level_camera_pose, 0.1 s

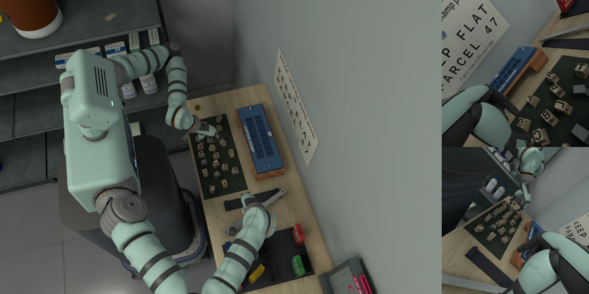R 36 1143 356, 0 100 0, -16 0 99, 60, tips 13 -11 103, 13 88 104, 5 36 63. L -95 1223 652, -1 100 0, -99 -1 -10, 19, tips 13 -17 104, 13 -60 105, 5 -37 62. Base. Camera 1321, -4 89 45, 100 4 0
R509786339500600500484500599060t500500500i500500500m500500500 L476806413499600500401499490019t500500500i500500500m500500500 B500500500

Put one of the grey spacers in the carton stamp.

R509786339500600501484499599060i501501500 L473811406499600500402499480015t500496499i500505499
